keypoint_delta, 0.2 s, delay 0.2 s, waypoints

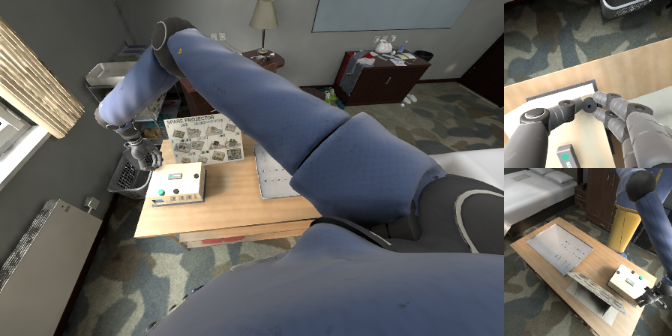R -533 730 567, 0 100 0, 23 0 97, 16, tips 0 -20 177, 15 18 178, -15 19 179. Base. Head -26 53. Camera 1651, 0 80 60, 100 0 0

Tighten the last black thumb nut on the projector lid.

R499500500492501527512501474t500521490i500484493m500481493 B500500500 E501500
